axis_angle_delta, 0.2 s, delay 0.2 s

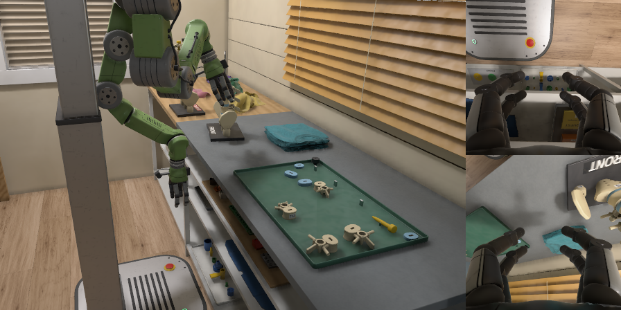R 392 136 953, 38 -18 -91, 42 91 0, 58, tips 18 -37 146, 18 37 146, -18 37 146, -18 -37 146. L 208 189 532, 0 0 -100, 0 100 0, 59, tips 18 38 146, 18 -38 147, -18 -38 146, -18 38 147. Base. Camera -92 -1198 1320, 33 86 -39, 94 -35 2

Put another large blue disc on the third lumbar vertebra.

right position: 3.7 -11.2 -3.8; rotation: -0.14 -0.13 -0.98 13.3; gripper: 5.9; thumb: 0.0 0.0 0.0; index: 0.0 0.0 0.0; middle: 0.0 0.0 0.0; ring: 0.0 0.0 0.0
left position: 0.0 0.0 0.0; rotation: 0.99 0.10 0.04 0.1; gripper: 6.0; thumb: 0.0 0.0 0.0; index: 0.0 -0.1 0.0; middle: 0.0 0.0 0.0; ring: 0.0 0.0 0.0
base: 0.0 0.0 0.0
